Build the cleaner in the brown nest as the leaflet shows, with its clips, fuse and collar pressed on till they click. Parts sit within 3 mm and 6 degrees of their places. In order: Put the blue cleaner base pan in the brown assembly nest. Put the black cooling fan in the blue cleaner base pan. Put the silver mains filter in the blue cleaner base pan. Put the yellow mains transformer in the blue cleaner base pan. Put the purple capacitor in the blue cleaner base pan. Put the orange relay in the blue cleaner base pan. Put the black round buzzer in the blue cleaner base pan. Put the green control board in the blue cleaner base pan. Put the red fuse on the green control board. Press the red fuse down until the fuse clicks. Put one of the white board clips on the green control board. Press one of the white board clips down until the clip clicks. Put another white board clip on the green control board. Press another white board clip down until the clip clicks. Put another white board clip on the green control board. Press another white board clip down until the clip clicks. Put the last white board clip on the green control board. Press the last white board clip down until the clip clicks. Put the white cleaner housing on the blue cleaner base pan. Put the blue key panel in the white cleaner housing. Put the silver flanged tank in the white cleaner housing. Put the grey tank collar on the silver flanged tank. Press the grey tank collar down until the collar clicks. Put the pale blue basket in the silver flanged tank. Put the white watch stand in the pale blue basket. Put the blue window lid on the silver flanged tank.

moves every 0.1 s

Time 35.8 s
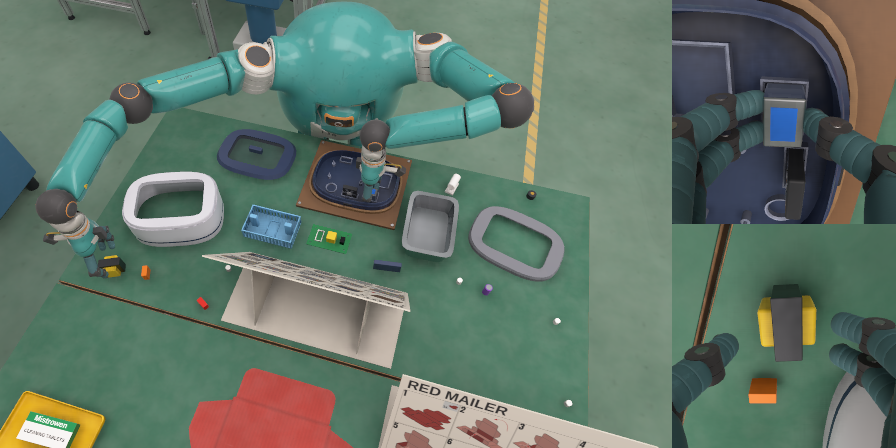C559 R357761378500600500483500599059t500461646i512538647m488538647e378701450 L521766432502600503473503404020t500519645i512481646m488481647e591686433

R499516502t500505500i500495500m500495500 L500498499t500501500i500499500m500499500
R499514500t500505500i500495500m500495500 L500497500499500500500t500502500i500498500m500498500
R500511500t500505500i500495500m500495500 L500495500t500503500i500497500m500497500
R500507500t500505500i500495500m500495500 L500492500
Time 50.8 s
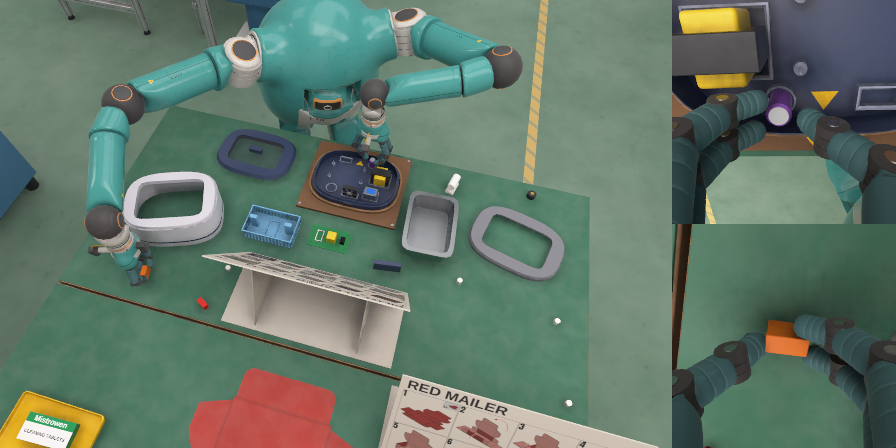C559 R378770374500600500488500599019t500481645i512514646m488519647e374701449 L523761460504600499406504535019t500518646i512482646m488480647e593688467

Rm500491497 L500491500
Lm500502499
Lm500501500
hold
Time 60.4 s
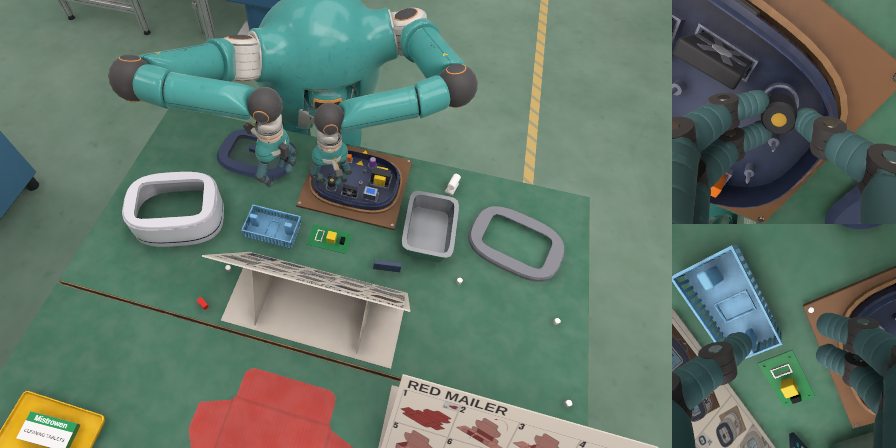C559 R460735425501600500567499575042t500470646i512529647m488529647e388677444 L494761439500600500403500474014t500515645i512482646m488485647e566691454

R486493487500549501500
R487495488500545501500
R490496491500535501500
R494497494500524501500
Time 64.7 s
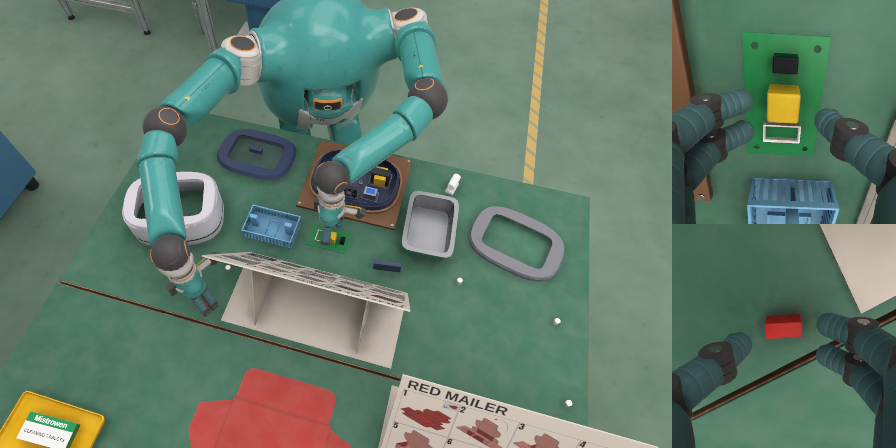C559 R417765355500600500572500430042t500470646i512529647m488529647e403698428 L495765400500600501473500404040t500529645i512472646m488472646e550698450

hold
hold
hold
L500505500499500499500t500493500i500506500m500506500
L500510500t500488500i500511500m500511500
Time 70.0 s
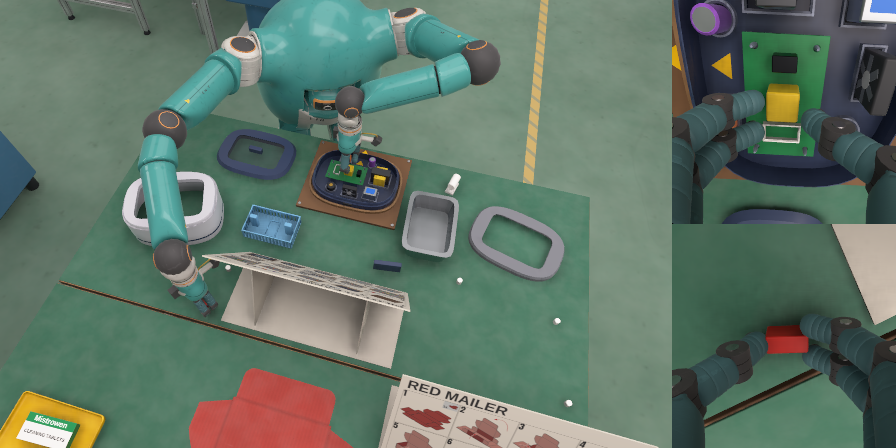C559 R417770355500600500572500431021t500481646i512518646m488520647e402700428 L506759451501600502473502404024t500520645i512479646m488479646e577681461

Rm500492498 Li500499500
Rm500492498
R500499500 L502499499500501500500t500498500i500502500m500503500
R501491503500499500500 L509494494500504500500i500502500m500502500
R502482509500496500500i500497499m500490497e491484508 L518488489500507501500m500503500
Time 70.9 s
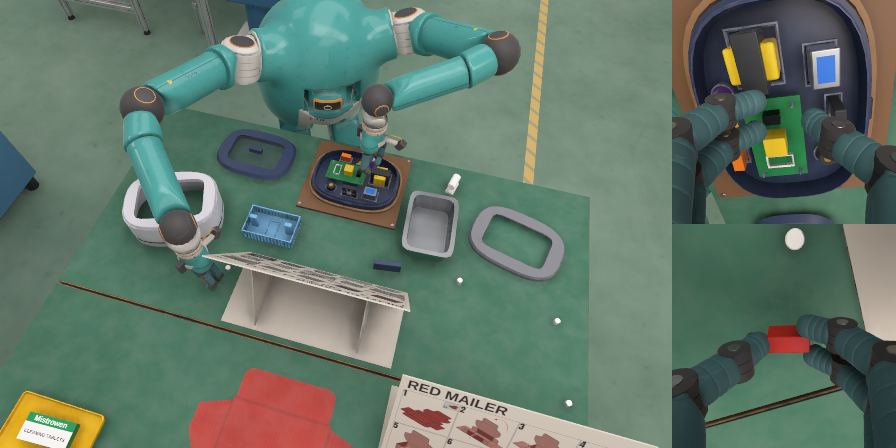C559 R419763371499600500585500448019t500482646i512516646m488521647e389691438 L523748441500600501453501412022t500520645i512481647m488481647e591680470

R514491559501475499500 L546470471499517500500i500501500m500501500
R519491558501474500500 L544471473499517500500e518496518
R526490555501474500500 L536476478499514500500
R533490551501473500500 L526483484499510500500
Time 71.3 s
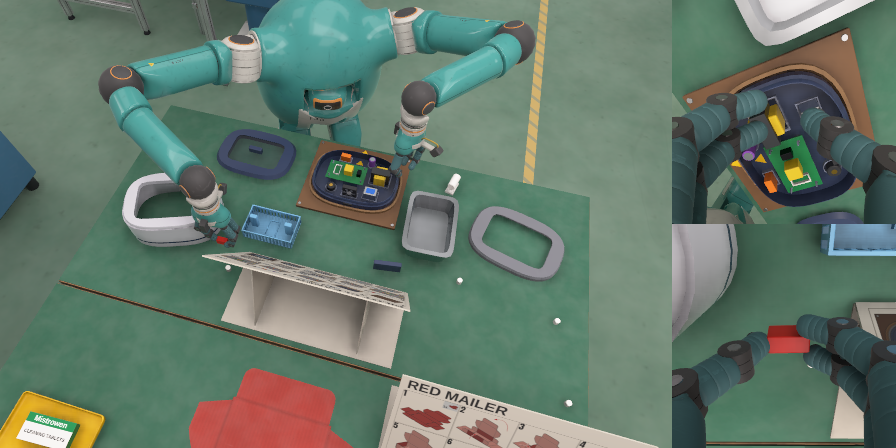C559 R426759393500600499598500479019t500482646i512516646m488521647e377688450 L540736431499600500435500424021t500520646i512481647m488482647e600679477

R540491544501473500500 L514491491500506499500
R547491538501473499500e513490491 L505497497500502499500
R552491533501474499500e522486484
R554491528501475500500 L500500500
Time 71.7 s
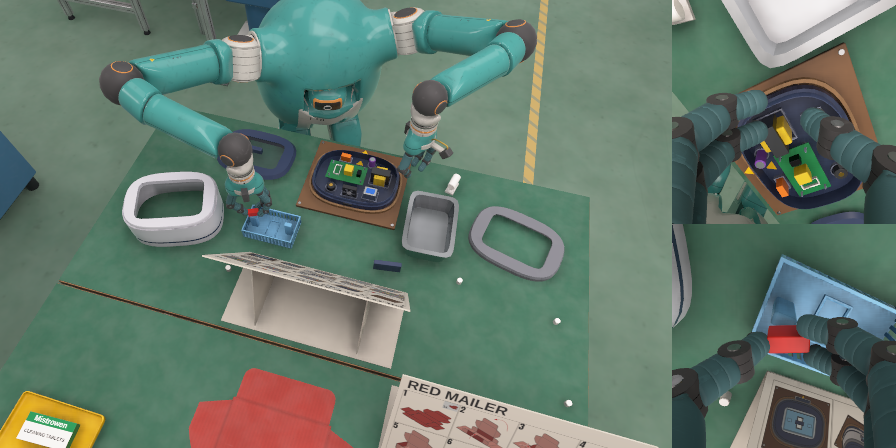C559 R444755411500600499598500519019t500482646i512516646m488521647e381684447 L546733427500600500430500429021t500520646i512481647m488482647e600679478

R553493525501477500500
R549496522501479500500
R536504516500484499500
R519513509500492499500
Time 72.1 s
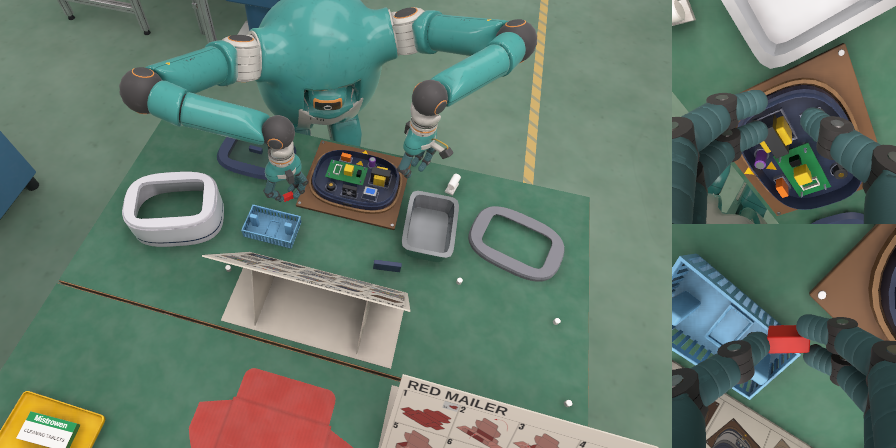C559 R466753422499600500586501550019t500482646i512516646m488521647e395681437 L546733427500600500430500429021t500520646i512481647m488482647e600679478

R506513503500497499500
hold
R500502500
hold
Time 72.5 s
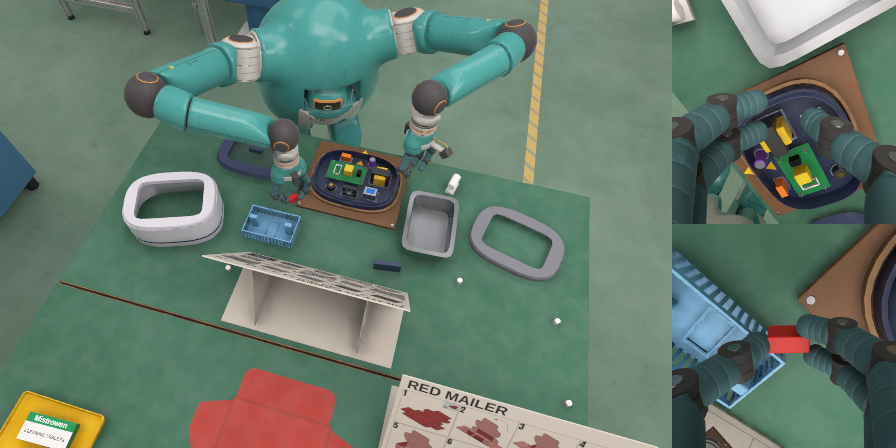C559 R469757423500600500584500554019t500482646i512516646m488521647e397682436 L546733427500600500430500429021t500520646i512481647m488482647e600679478

hold
hold
hold
R499500499
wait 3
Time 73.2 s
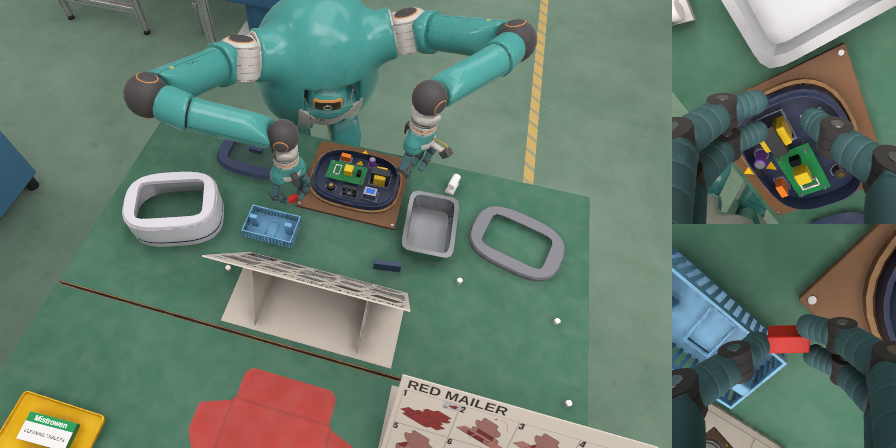C559 R469757423500600500584500554019t500482646i512516646m488521647e396682436 L546733427500600500430500429021t500520646i512481647m488482647e600679478

B504502493
B512506477
B521509459
B527511450
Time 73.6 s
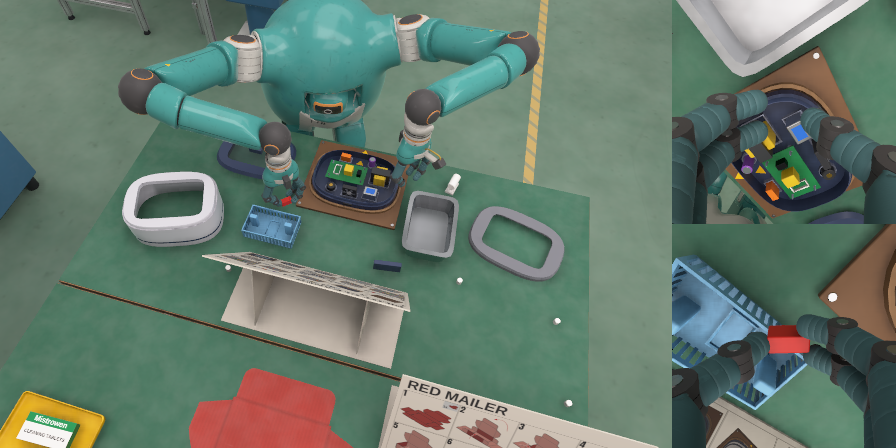C559 R463757420500600500588500547019t500482646i512516646m488521647e393682438 L540733418500600500424500435021t500520646i512481647m488482647e599679467

B527511451
Ri500498500 B520508462
B509504480
hold
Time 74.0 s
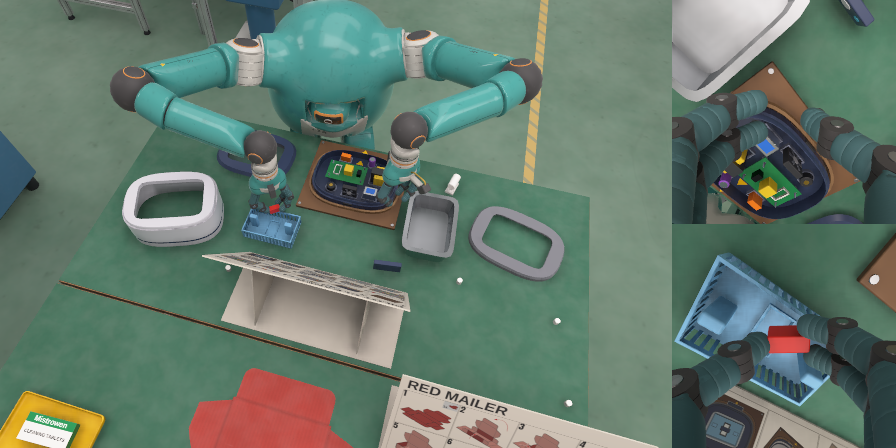C559 R457757415500600500592500538019t500483646i512517647m488521647e388682441 L533733406500600500418500442021t500520646i512481647m488482647e596679446

hold
hold
hold
hold
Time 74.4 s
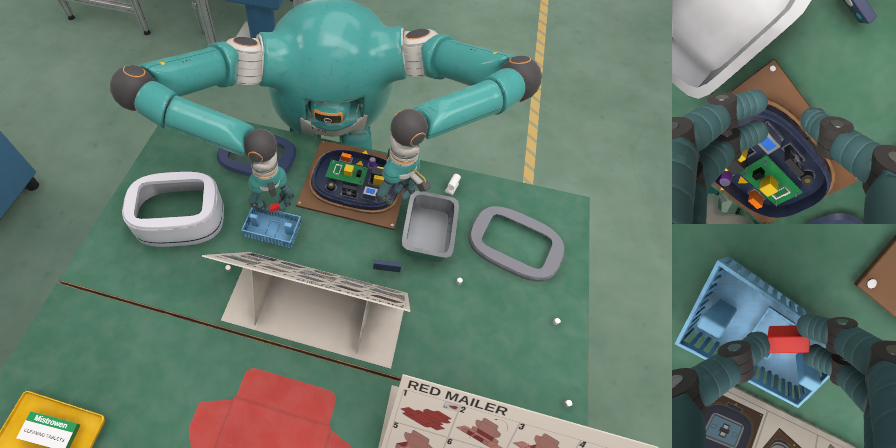C559 R457757416500600500592500539019t500483646i512517647m488521647e388682442 L533733407500600500419500442021t500520646i512481647m488482647e596679447

hold
R508500508500495500500 L507503494500497500500
R517500515500490500500 L515507486500493500500
R528499524500483500500 L526513477500488500500
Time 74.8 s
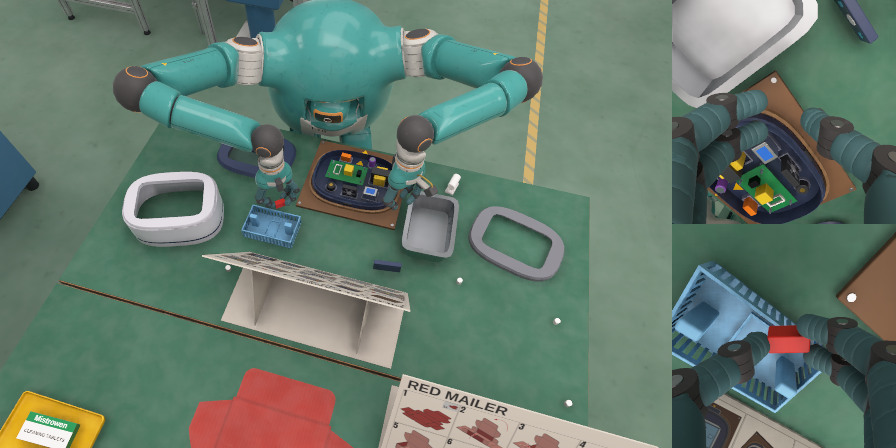C559 R462757421500600500588500548019t500482646i512517647m488521647e390681440 L538735403500600500423500436021t500520646i512481647m488482647e597681447

R536498532500478500500 L533517471500485500500
R542499537500475500500 L538520467500483500500
R544499539500474500500e544489481 L540521465500482500500
R544499540501473500500e549489483 L541521464499481500500
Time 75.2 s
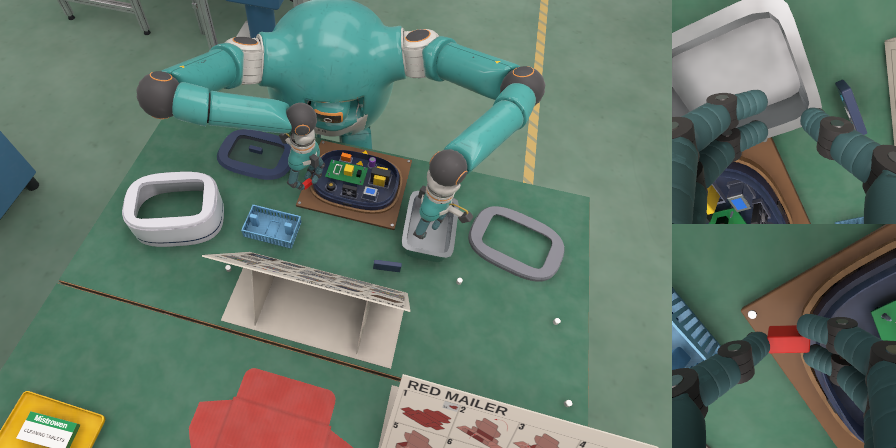C559 R478757435500600499567501574019t500483646i512517647m488521647e406678432 L552743390500600501439501420021t500520646i512481647m488482647e600686447

R543499540501474500500 L540521464499481500500
R542499538501475499500 L540522463500481500500
R537499533500477499500 L538523465500482500500
R526505523500484499500 L531530472499486499500
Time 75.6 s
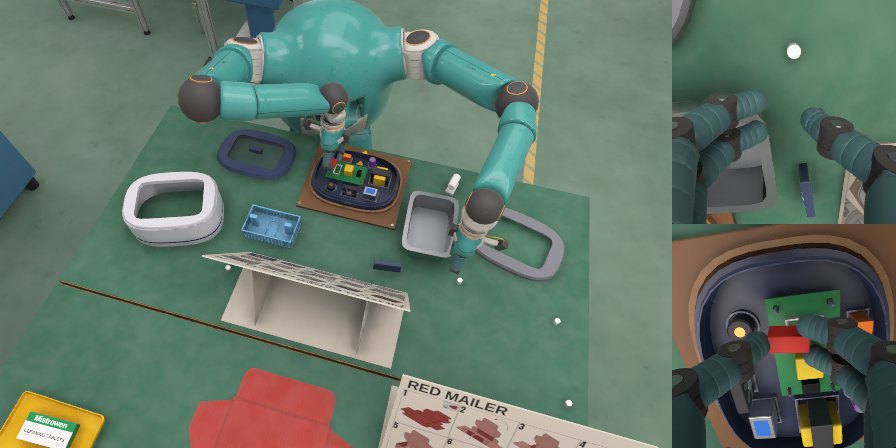C559 R497756453500600500532501595019t500483646i512517647m488521647e428675427 L572754373499600501467501406021t500520646i512481647m488482647e599693443

R514510513500492500500 L522535480499490499500e494517492
R505508505501497500500 L511532489e496513494
R501502501 L503523496499498500500
R500500500500500499500 L500512500
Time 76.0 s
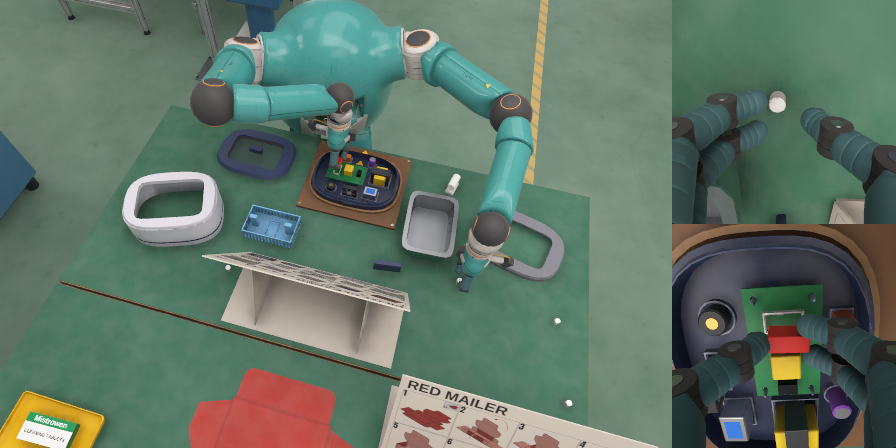C559 R499759455500600500527500596019t500483646i512517647m488521647e434677426 L576766369500600500474500404021t500520646i512481647m488482647e597699440

L500504501
hold
hold
R499503498499499501500
R498506497498499502500
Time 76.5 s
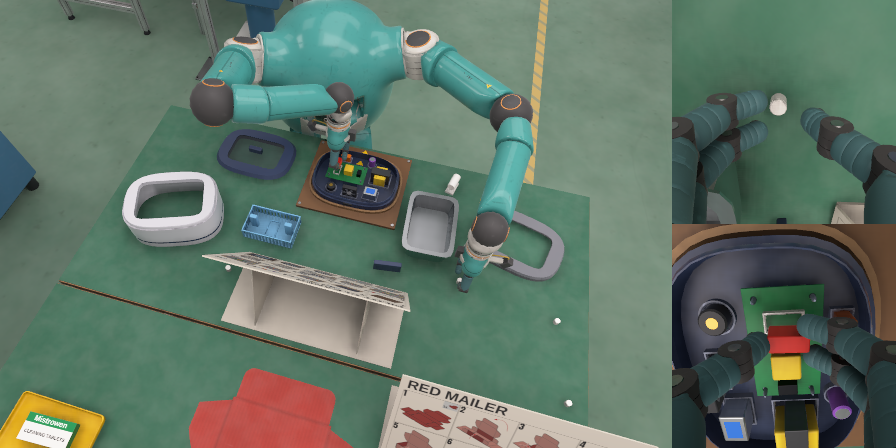C559 R499759454500600499527501596019t500483646i512517647m488521647e434677426 L576767369500600500474500404021t500520646i512481647m488482647e597700441

R498507498498499501500
R499506500
R500505500
R500504500
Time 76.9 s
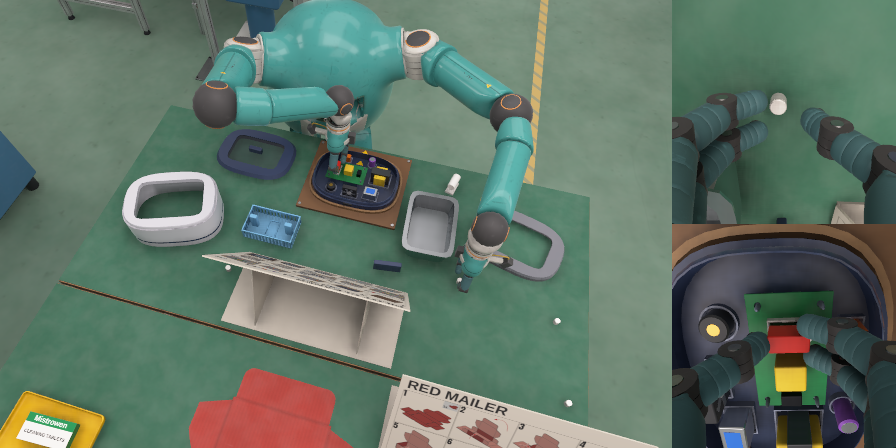C559 R499762454499600498526503597019t500483646i512517647m488521647e436678425 L576766369500600500474500404021t500520646i512481647m488482647e597700441

R500504500
R500504500
R500503500
hold
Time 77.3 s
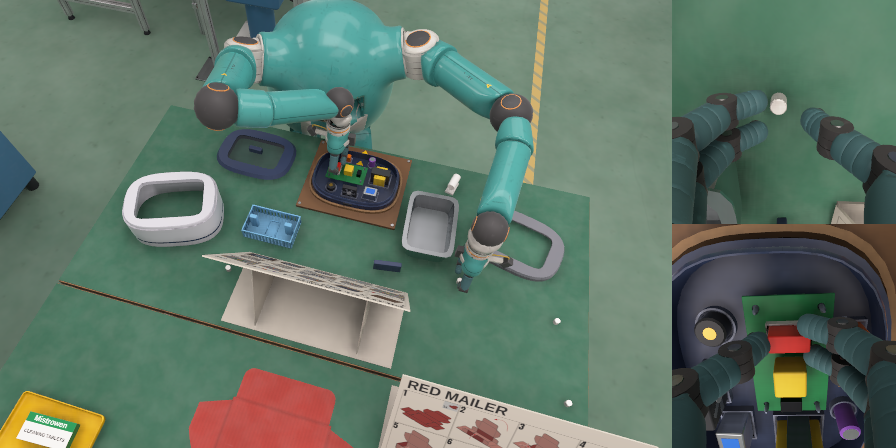C559 R499764454499600498526503597019t500483646i512517647m488521647e436679425 L576766369500600500474500404021t500520646i512481647m488482647e597700441

hold
Rt500505498i500498499m500492497
R500500501t500502499i500499500m500497499
Rt500499500i500501500m500501500
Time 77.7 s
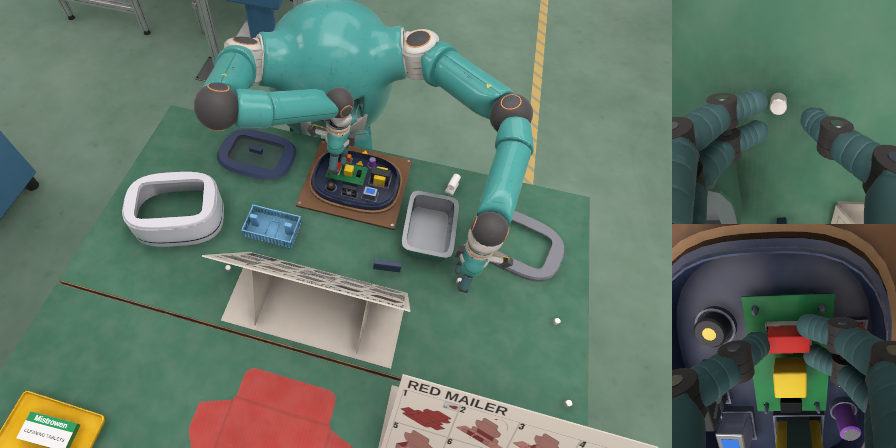C559 R499764454499600498526502597019t500482646i512517646m488521647e436679425 L576766369500600500474500404021t500520646i512481647m488482647e597700441

R500500501t500498500i500503500m500502500
R501500501t500497500i500504500m500503500
R501499502t500496500i500505500m500504500
R500494501t500495500i500506500m500504500
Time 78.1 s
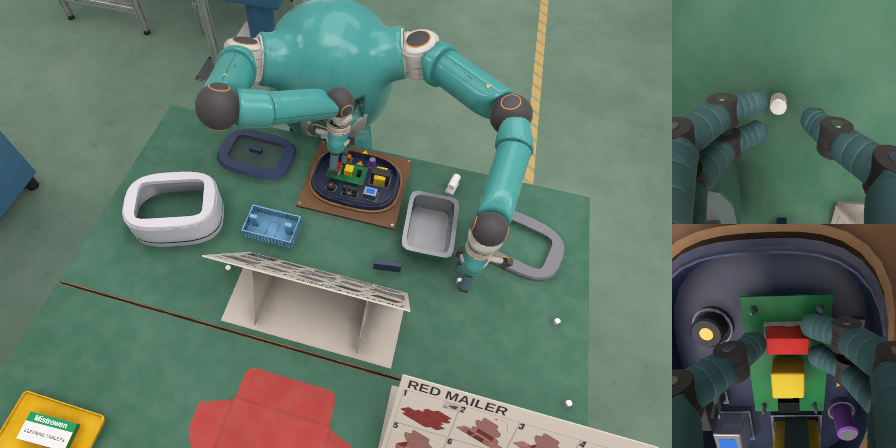C559 R499763455499600498526502597026t500479646i512520647m488524647e437678425 L576767369500600500474500404021t500520646i512481647m488482647e597700441

R500489501m500501500
R501489502t500498500i500502500m500498500
R502493506501500500500
R503497513502500500500e507494503
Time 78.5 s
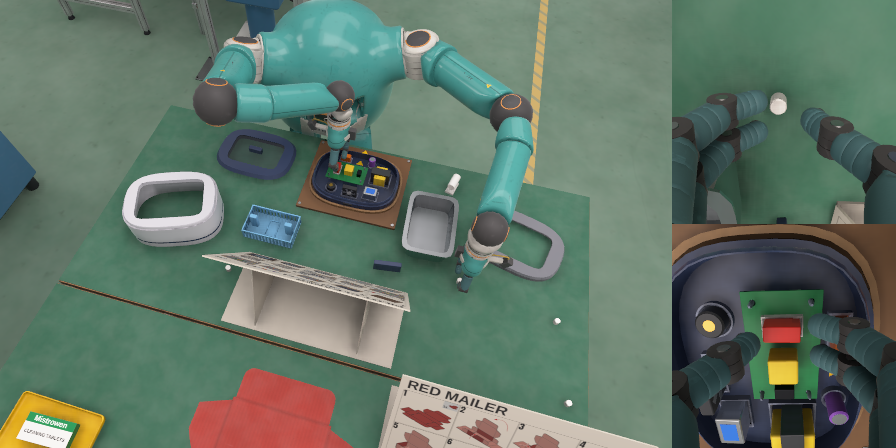C559 R499760456499600498526502597032t500475646i512524646m488525647e436676426 L576766369500600500474500404021t500520646i512481647m488482647e597700441

R504499518
R503500513501500499500
hold
R500500500
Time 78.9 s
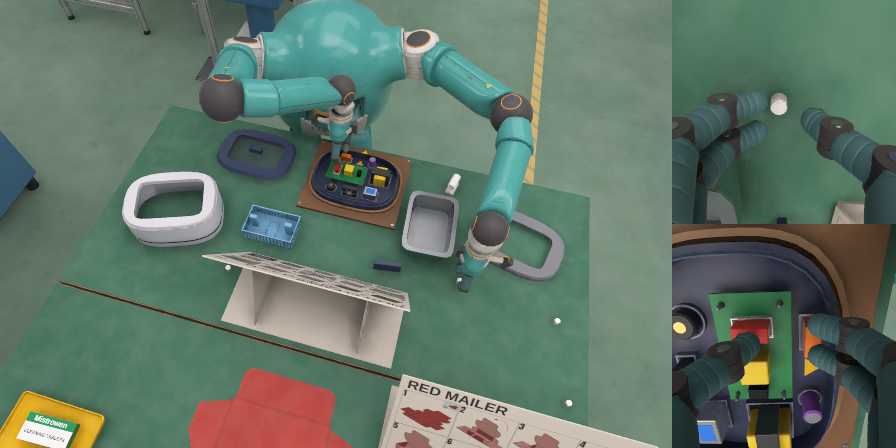C559 R500759461500600500526500597031t500475646i512524646m488524647e439675427 L576766369500600500474500404021t500520646i512481647m488482647e597700441

hold
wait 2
R500500500
R501500501
hold
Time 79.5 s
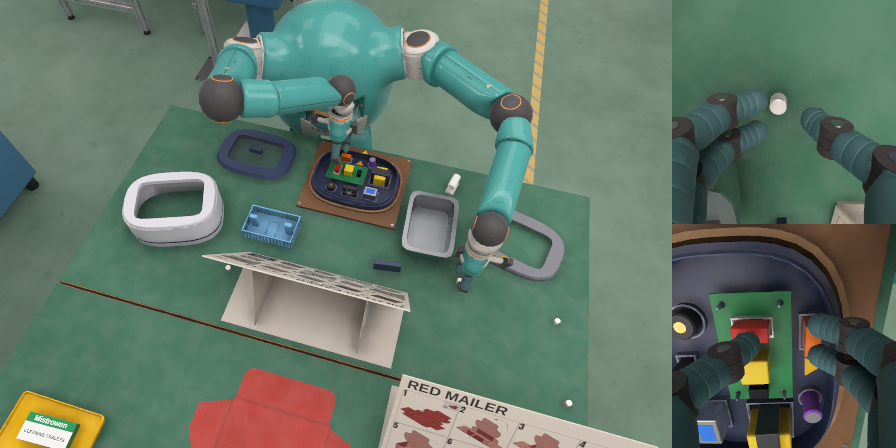C559 R500759461500600500526500597031t500475646i512524646m488524647e439675427 L576766369500600500474500404021t500520646i512481647m488482647e597700441

R500500500
hold
hold
R500502500
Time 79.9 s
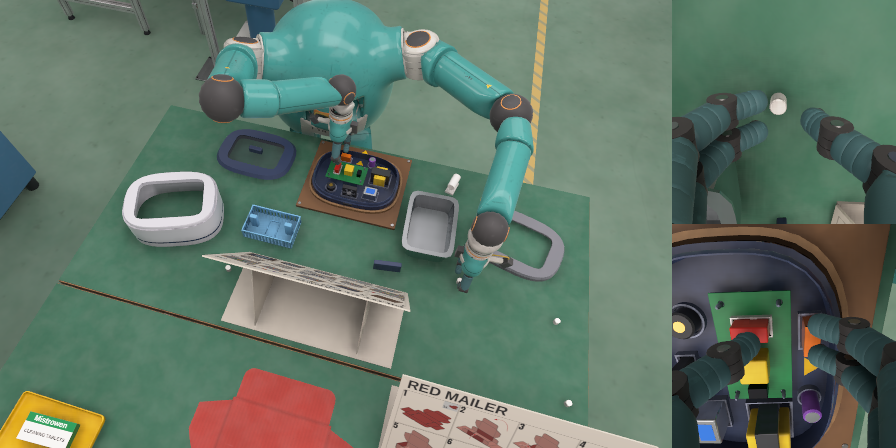C559 R500759461500600500526500597031t500475646i512524646m488524647e439675427 L576766369500600500474500404021t500520646i512481647m488482647e597700441

R500505499
R500507498
R499508498
R499509498
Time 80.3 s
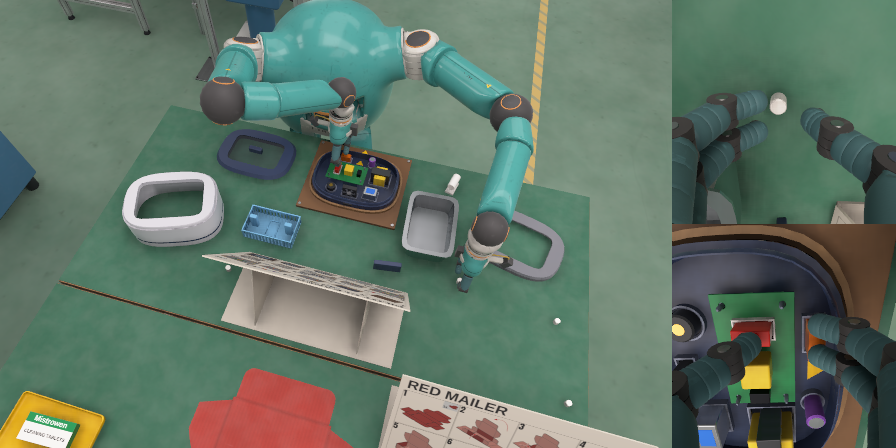C559 R500761461500600499526501597030t500477645i512524646m488524647e439676426 L576766369500600500474500404021t500520646i512481647m488482647e597700441

R499511498
R499513498t500498501
R499515498t500496502
Rt500494504
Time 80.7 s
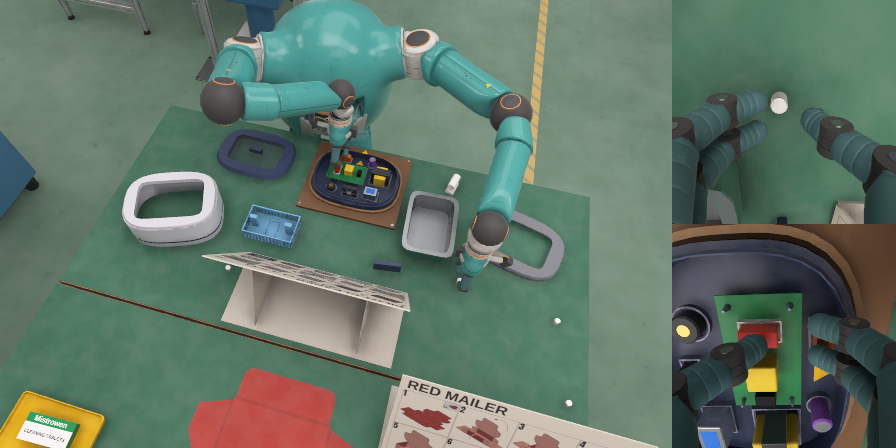C559 R500762459500600498526502597025t500481642i512524646m488524647e439676426 L576766369500600500474500404021t500520646i512481647m488482647e597700441

Rt500492505
Rt500490506
Rt500488506
R500512501t500487506 L501501499t500495500i500504500m500505500
R501505504t500486507 L501505499t500494500i500505500m500506500
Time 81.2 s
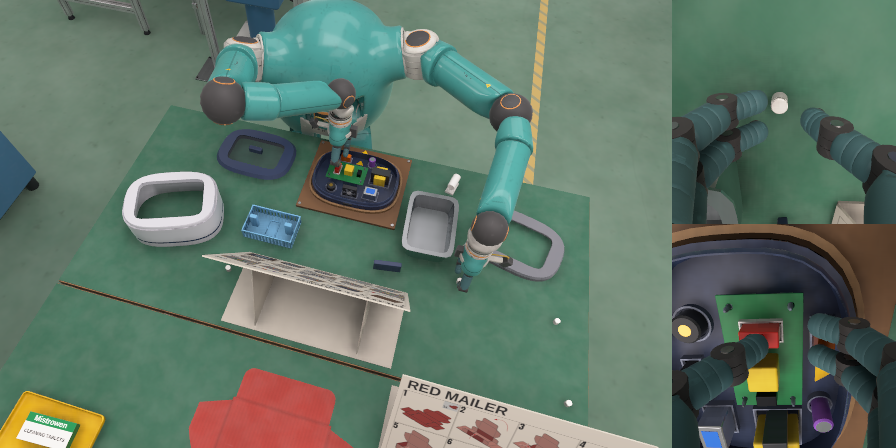C559 R500762459500600497526503597026t500481643i512524646m488524647e440676426 L576767370500600500474500404020t500519646i512482647m488483647e597700441

R501496506t500485506 L501509499t500494500i500505500m500506500
R501493503t500487505 L501510499t500494500i500505500m500506500
R500491501t500493502 L500509499t500494500i500505500m500506500
R500487501t500505498 L500507500t500494500i500505500m500506500
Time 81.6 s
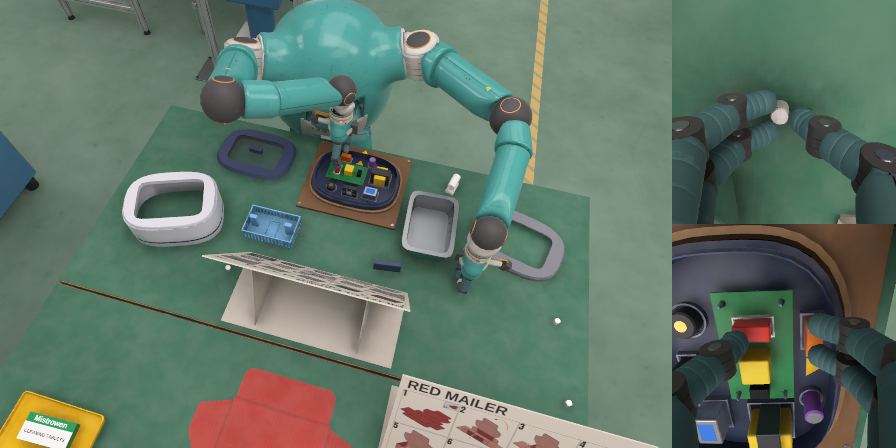C559 R501760461500600499526501597039t500467649i512524646m488524647e439675426 L577770369500600500474500404007t500512646i512487647m488489647e597702440

R500486500t500508497 L500505500t500494500i500505500m500506500
R500491500t500508497 Lt500497498i500502499m500503498
Lt500496497i500503498m500503498
Rt500502499 L501502500
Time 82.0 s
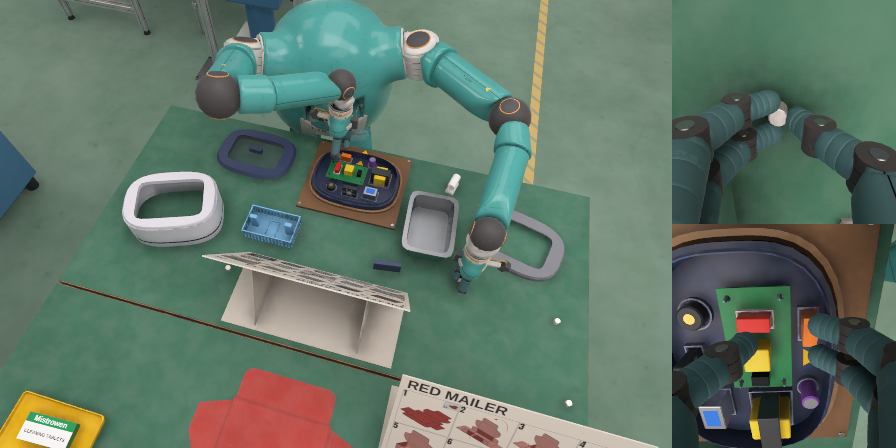C559 R500755461500600500526500597032t500474646i512524646m488524647e438673427 L576771369500600500474500404002t500510646i512489647m488492647e597702440

hold
Li500502499
hold
R499500499500498500500t500505500i500496500m500495500 L500499500
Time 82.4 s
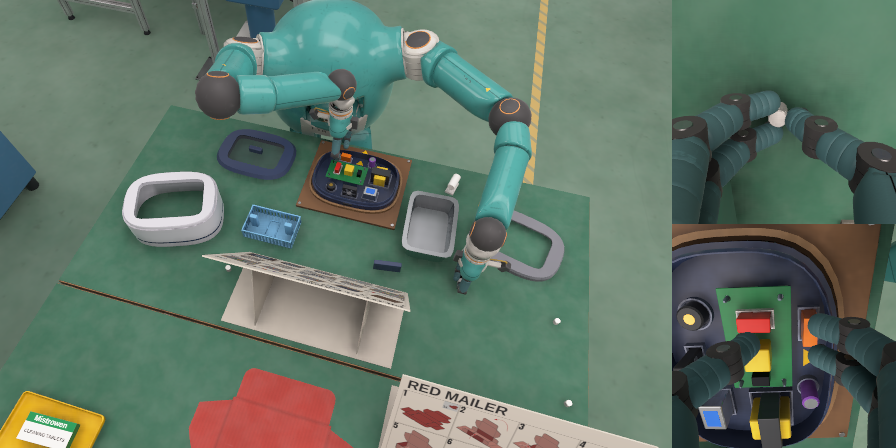C559 R500755461500600500526500597031t500475646i512524646m488524647e438673427 L577772369500600500474500404001t500509645i512489646m488492647e597702440

R493500494500491500500i500495500 L500489500
R486499488500482500500t500501500i500499500m500498500 L499476501500501500500
R476500480500470500500t500504499i500497499m500496499e463510497 L495461504500504500500
R468501473500460499500t500501500i500500501m500499500e451515500 L488453510500510500500
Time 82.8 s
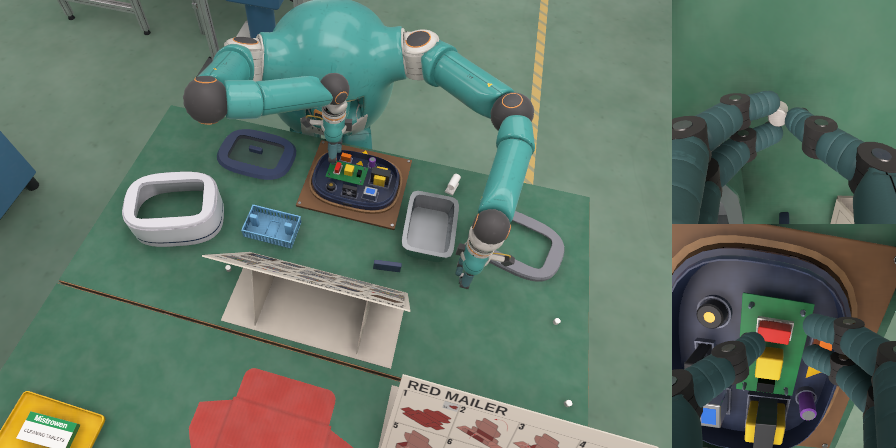C559 R495755456500600500499500600024t500479645i512520646m488520647e428676426 L576762370500600500471500404001t500509645i512489646m488492647e598698441

R463501470500455499500t500504499i500497500m500497499e444522502 L475464523500522500500
R462501469500453499500t500503499m500497499e443538502 L463483536501534500500
R463502469499452499500t500499500i500499500m500500501e446552503 L458496542501540500500
R463503468499452499500t500498501m500501501e452556507 L456502543501541500500
